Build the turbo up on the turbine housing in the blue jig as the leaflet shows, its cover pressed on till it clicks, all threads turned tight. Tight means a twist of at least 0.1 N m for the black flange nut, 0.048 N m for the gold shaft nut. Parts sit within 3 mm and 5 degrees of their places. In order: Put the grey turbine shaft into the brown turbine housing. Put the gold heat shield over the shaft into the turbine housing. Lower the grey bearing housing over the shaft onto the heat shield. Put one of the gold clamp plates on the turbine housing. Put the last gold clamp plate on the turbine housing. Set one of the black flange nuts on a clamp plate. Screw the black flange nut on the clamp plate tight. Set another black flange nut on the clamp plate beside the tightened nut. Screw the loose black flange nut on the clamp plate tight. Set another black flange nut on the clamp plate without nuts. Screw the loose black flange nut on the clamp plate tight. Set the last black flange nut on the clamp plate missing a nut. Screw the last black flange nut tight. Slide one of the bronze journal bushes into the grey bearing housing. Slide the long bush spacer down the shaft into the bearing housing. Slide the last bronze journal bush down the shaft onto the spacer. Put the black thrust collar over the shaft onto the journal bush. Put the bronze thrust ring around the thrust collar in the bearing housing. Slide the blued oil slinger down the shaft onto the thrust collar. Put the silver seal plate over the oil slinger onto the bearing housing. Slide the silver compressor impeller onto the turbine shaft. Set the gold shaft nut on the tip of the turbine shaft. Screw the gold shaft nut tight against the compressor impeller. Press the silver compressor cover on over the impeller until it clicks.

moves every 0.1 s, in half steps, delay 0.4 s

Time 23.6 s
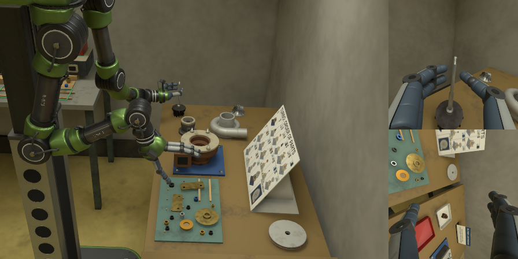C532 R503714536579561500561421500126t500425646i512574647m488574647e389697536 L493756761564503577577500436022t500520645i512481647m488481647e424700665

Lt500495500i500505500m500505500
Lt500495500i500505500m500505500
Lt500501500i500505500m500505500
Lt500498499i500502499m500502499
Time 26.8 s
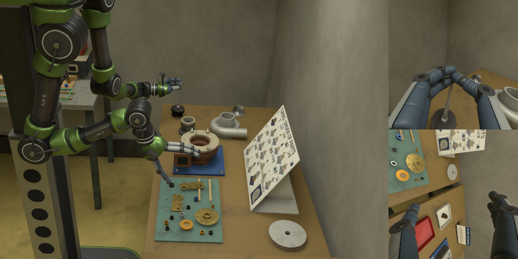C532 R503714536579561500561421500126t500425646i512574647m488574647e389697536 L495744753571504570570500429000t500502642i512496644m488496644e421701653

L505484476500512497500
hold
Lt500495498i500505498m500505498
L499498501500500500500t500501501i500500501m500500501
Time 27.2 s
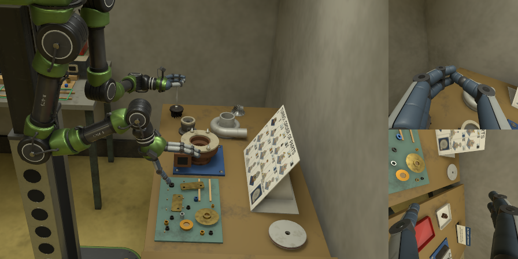C532 R503714536579561500561421500126t500425646i512574647m488574647e389697536 L500730734586504551551500414000t500503642i512496644m488497644e418702643

Lt500504502i500498501m500498501
L499498499
Lt500501501
L496502501500498500500t500501501
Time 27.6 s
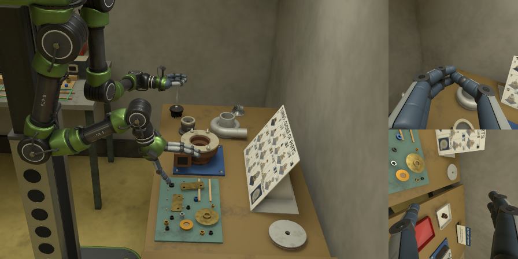C532 R503714536579561500561421500126t500425646i512574647m488574647e389697536 L501729731589503546546500411000t500503642i512496644m488496645e417702643

L487512509500492500500t500507501i500494501m500494501
L474528522500484500500t500516501i500485501m500485501
L455554539500472500500t500519501i500481501m500481501
L437574556500460500500
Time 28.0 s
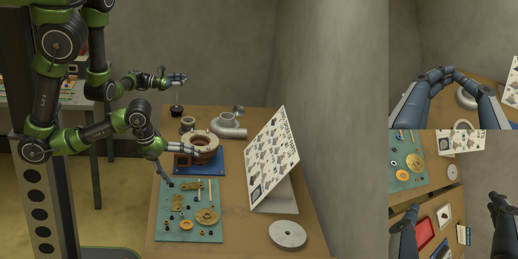C532 R503714536579561500561421500126t500425646i512574647m488574647e389697536 L501728731589504546546500411000t500506644i512495645m488495646e417702643

L428586564500454500500t500508500
L430584563500454500500
L443568550501464501500
L461548534501474501500
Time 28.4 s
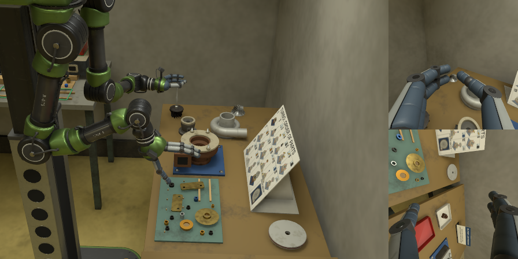C532 R503714536579561500561421500126t500425646i512574647m488574647e389697536 L497733735585504553553500415018t500519645i512483646m488483647e417702642

L478524518
hold
L497500500499498501500
hold
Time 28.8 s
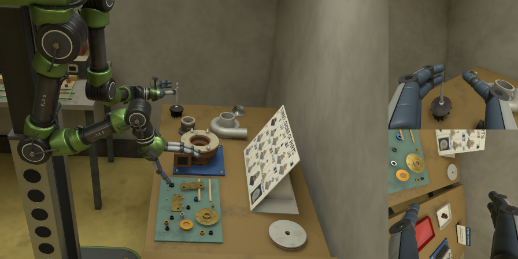C532 R503714536579561500561421500126t500425646i512574647m488574647e389697536 L485747746568503573573500432035t500526645i512475647m488475647e418702645

hold
hold
L503502506
L508506512
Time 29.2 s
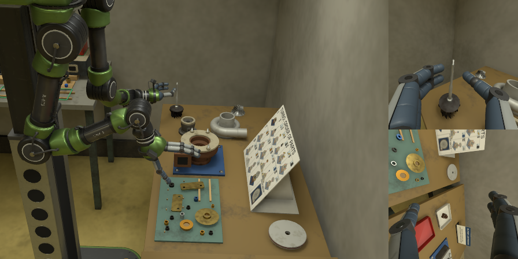C532 R503714536579561500561421500126t500425646i512574647m488574647e389697536 L483750748564503577577500436035t500527645i512475647m488475647e419702646

L516512523
L524516532501500499500
L528520539
L530520541
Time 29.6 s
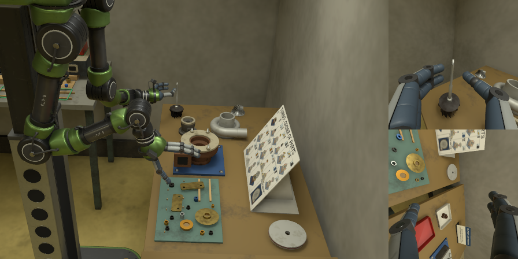C532 R503714536579561500561421500126t500425646i512574647m488574647e389697536 L483750748564504577577500436035t500527645i512475647m488475647e419702646

L526516533
L519512523
hold
hold
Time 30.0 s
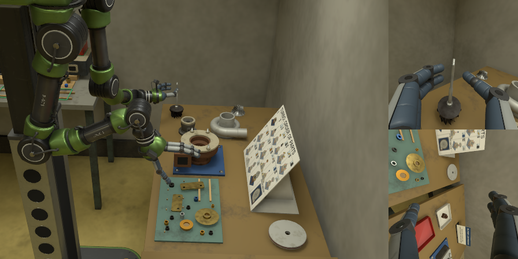C532 R503714536579561500561421500126t500425646i512574647m488574647e389697536 L487753753564503577577500436035t500527645i512475647m488475647e420701653

hold
hold
Lt500496500i500505500m500506500
L497498497499500499500
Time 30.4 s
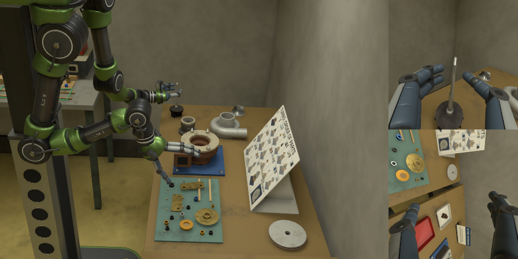C532 R503714537579561500561421500126t500425646i512574647m488574647e389697536 L490756758564503577577500436035t500527645i512475647m488475647e423700661

Lt500496500i500505500
Lt500496500i500505500m500506500
Lt500496500i500505500m500506500
Lt500496500i500505500m500506500
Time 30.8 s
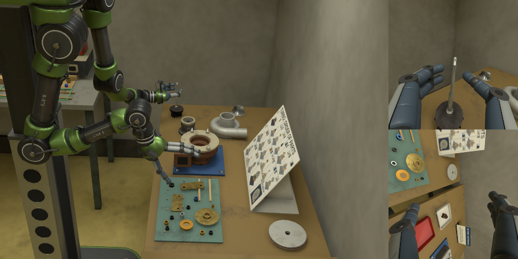C532 R503714536579561500561421500126t500425646i512574647m488574647e389697536 L490756758564503577577500436034t500526645i512475647m488476647e423700661

Lt500496500i500505500m500506500
Lt500496500i500505500m500506500
Lt500496500i500505500m500506500
Lt500496501i500505500m500506500
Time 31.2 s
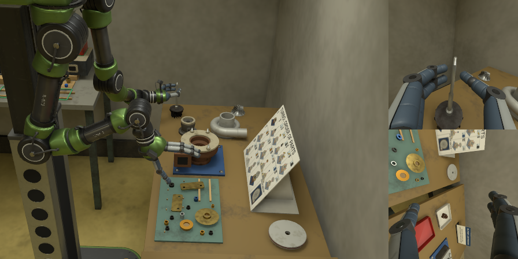C532 R503714536579561500561421500126t500425646i512574647m488574647e389697536 L490756758564503577577499436021t500521645i512482647m488483647e423700661

Lt500496501i500505500m500506500
Lt500495500i500505500m500501499
Lt500494500i500506500
Lt500497498i500502499m500505498
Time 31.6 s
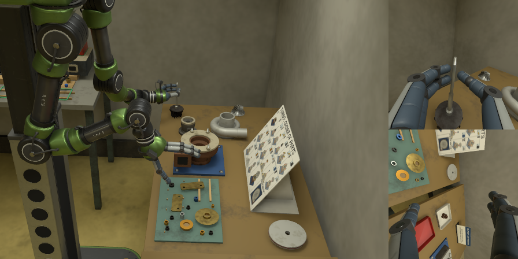C532 R503714536579561500561421500126t500425646i512574647m488574647e389697536 L490756758564503577577499436011t500516645i512487647m488489647e423700661

Lt500496498i500503498m500508498
Li500504497
Li500503498
Lt500494497i500503498m500507497
